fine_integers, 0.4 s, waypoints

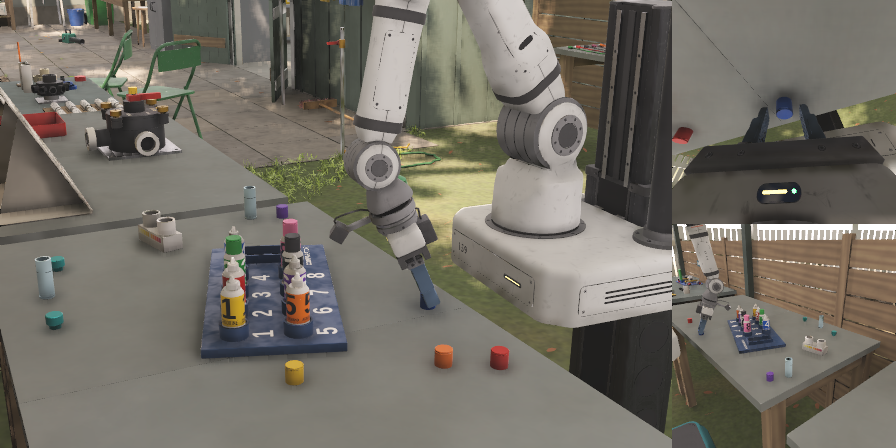R 296 75 866, -38 10 -92, -26 -96 0, 44. Base. Camera 857 1158 1383, -34 -89 -32, -93 36 -1
29640,7529,86649,-30023,4036,6167,4380,0,0,0

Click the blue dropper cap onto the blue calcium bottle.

29682,7514,86068,-30023,4036,6169,1117,8,0,0
